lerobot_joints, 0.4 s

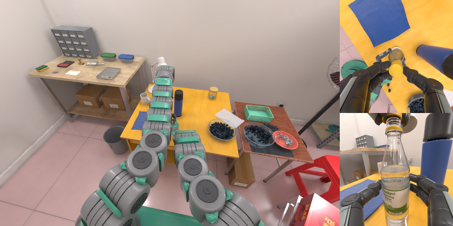R joints -53 33 21 17 161 25 -79, 830 171 105, 87 50 0, 50 -87 0, 48, tips 0 -34 145, 12 31 146, -12 31 146. L joints -28 31 17 -4 1 35 145, 833 173 228, 0 0 -100, 88 -48 0, 21, tips 0 20 145, 12 -19 147, -12 -17 146. Camera 31 14 942, 70 13 -70, 17 -98 0
{"right_j1.pos": -52.9, "right_j2.pos": 32.7, "right_j3.pos": 20.6, "right_j4.pos": 16.5, "right_j5.pos": 161.2, "right_j6.pos": 25.0, "right_j7.pos": -79.4, "right_grip.pos": 38, "right_thumb_x.pos": 0.0, "right_thumb_y.pos": -34.1, "right_thumb_z.pos": 144.7, "right_index_x.pos": 11.5, "right_index_y.pos": 31.5, "right_index_z.pos": 146.3, "right_middle_x.pos": -11.5, "right_middle_y.pos": 31.0, "right_middle_z.pos": 146.2, "left_j1.pos": -27.6, "left_j2.pos": 30.8, "left_j3.pos": 16.9, "left_j4.pos": -4.2, "left_j5.pos": 1.5, "left_j6.pos": 35.0, "left_j7.pos": 145.3, "left_grip.pos": 17, "left_thumb_x.pos": 0.0, "left_thumb_y.pos": 20.2, "left_thumb_z.pos": 144.9, "left_index_x.pos": 11.5, "left_index_y.pos": -18.7, "left_index_z.pos": 146.5, "left_middle_x.pos": -11.5, "left_middle_y.pos": -17.1, "left_middle_z.pos": 146.0}

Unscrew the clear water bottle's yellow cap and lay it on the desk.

{"right_j1.pos": -52.8, "right_j2.pos": 32.7, "right_j3.pos": 20.6, "right_j4.pos": 16.5, "right_j5.pos": 161.2, "right_j6.pos": 25.0, "right_j7.pos": -79.4, "right_grip.pos": 26, "right_thumb_x.pos": 0.0, "right_thumb_y.pos": -4.9, "right_thumb_z.pos": 135.9, "right_index_x.pos": 11.5, "right_index_y.pos": 5.7, "right_index_z.pos": 138.4, "right_middle_x.pos": -11.5, "right_middle_y.pos": 6.1, "right_middle_z.pos": 138.8, "left_j1.pos": -27.6, "left_j2.pos": 30.8, "left_j3.pos": 16.9, "left_j4.pos": -4.2, "left_j5.pos": 1.5, "left_j6.pos": 35.0, "left_j7.pos": 145.3, "left_grip.pos": 5, "left_thumb_x.pos": 0.0, "left_thumb_y.pos": -1.1, "left_thumb_z.pos": 135.8, "left_index_x.pos": 11.5, "left_index_y.pos": 0.3, "left_index_z.pos": 139.0, "left_middle_x.pos": -11.5, "left_middle_y.pos": 0.0, "left_middle_z.pos": 139.4}
